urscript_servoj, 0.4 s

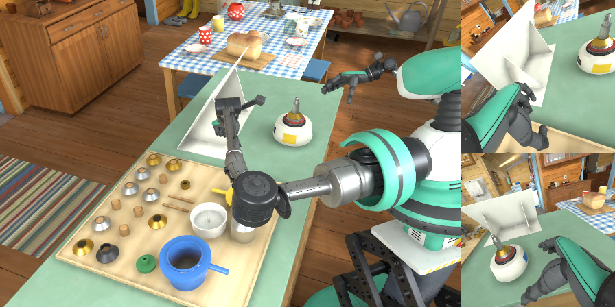R joints 67 37 -39 84 -84 63 -161, 612 -72 139, -28 71 -65, 92 39 4, 96, tips 15 -12 123, 21 106 124, 4 106 125, -13 107 122, -28 104 102. L joints 84 96 -64 111 96 -62 16, 484 402 128, -8 -18 -98, -100 4 8, 36, tips 15 -12 112, 15 -82 113, 6 -43 74, -10 -40 66, -22 -39 60. Torso joints 167. Base. Camera -423 748 858, 73 -27 -63, -35 -94 0
servoj([1.1688, 0.6521, -0.6884, 1.4631, -1.4714, 1.0983, -2.8130]) # right
rq_move(0) # right
set_thumb([0.015, -0.012, 0.123]) # right
set_index([0.021, 0.106, 0.124]) # right
set_middle([0.004, 0.106, 0.125]) # right
set_ring([-0.013, 0.107, 0.122]) # right
set_little([-0.028, 0.104, 0.102]) # right
servoj([1.4672, 1.6773, -1.1251, 1.9342, 1.6718, -1.0743, 0.2869]) # left
rq_move(159) # left
set_thumb([0.015, -0.012, 0.112]) # left
set_index([0.015, -0.082, 0.113]) # left
set_middle([0.006, -0.043, 0.074]) # left
set_ring([-0.010, -0.040, 0.066]) # left
set_little([-0.022, -0.039, 0.060]) # left
set_torso([0.167])
set_base([0.000, 0.000, 0.0000])

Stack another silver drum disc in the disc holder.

servoj([1.5105, 1.7793, -1.2620, 1.7227, 1.8463, -1.0225, -0.0375]) # left
rq_move(160) # left
set_thumb([0.016, -0.012, 0.111]) # left
set_middle([0.006, -0.044, 0.074]) # left
set_ring([-0.010, -0.040, 0.065]) # left
set_base([0.000, 0.000, 0.0003])
